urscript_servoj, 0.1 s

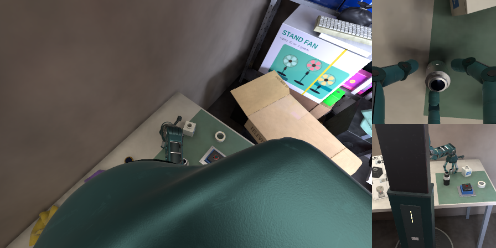R joints 34 5 76 20 -45 148, 415 -191 31, 0 0 -100, -98 20 0, 58, tips 0 -35 152, 33 19 152, -33 19 152. Torso joints 839. Base. Camera 81 -39 915, 37 -28 -89, -61 -79 0
servoj([0.5867, 0.0905, 1.3217, 0.3491, -0.7776, 2.5905])
rq_move(156)
set_thumb([0.000, -0.035, 0.152])
set_index([0.033, 0.019, 0.152])
set_middle([-0.033, 0.019, 0.152])
set_torso([0.839])
set_base([0.000, 0.000, 0.0000])

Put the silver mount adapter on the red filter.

servoj([0.5921, 0.0740, 1.3425, 0.3521, -0.7832, 2.5853])
rq_move(171)
set_thumb([0.000, -0.031, 0.152])
set_index([0.028, 0.017, 0.152])
set_middle([-0.029, 0.017, 0.152])
